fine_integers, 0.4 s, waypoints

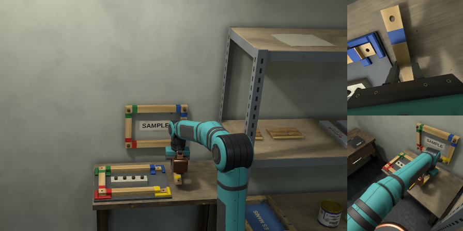R 621 277 840, 0 0 -100, 23 -97 0, 29. Base. Camera -1076 93 1882, 91 11 -40, 15 -99 5
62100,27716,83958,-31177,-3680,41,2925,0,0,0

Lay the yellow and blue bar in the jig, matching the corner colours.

56901,33350,87147,-31095,-4653,-5,0,0,6,-1
